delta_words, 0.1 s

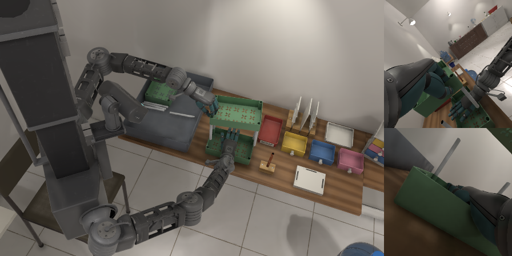R 275 1522 1067, 15 85 51, 25 -53 81, 30, tips 55 104 75, 27 143 98, 4 155 101, -18 144 99. L 160 1243 1047, 38 91 -13, -84 40 36, 0, tips 17 -41 124, 22 -54 125, 5 -52 124, -12 -49 121. Base. Camera 1500, 5 79 61, 100 -6 0

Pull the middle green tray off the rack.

R left 11 down 28 near 6 tipnear 2 tipleft 2 close 15i499490510m500493505r499493507 L left 3 down 1 near 1 tipaway 0t503462478i498524487m500511494r501506497 B500500500
